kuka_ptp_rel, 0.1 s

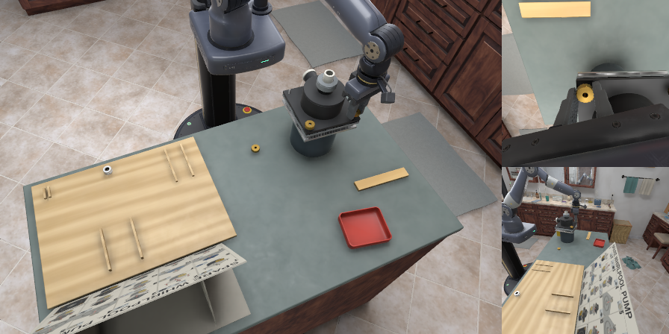R joints -21 46 64 0 70 5, 571 198 1035, 0 0 -100, 28 -96 0, 25. Torso joints 570. Base. Camera 1114 -317 1782, -51 21 -83, 33 94 3

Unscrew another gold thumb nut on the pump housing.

PTP_REL {A1 -0.01, A2 0.01, A3 -0.02, A4 -0.03, A5 0.03, A6 -12.98}
GRIP(0.0)
